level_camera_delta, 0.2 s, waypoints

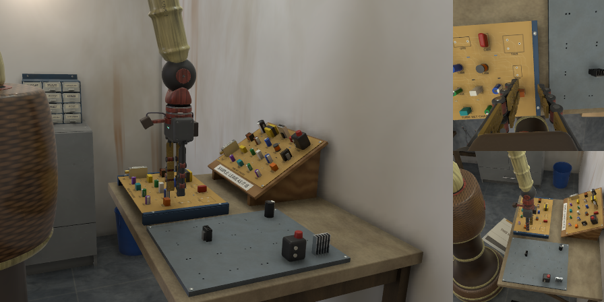R -111 336 1021, 0 100 0, 40 0 -92, 37. Camera 412, 1 23 97, 100 -4 0

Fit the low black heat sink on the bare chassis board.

R558505398500500499500
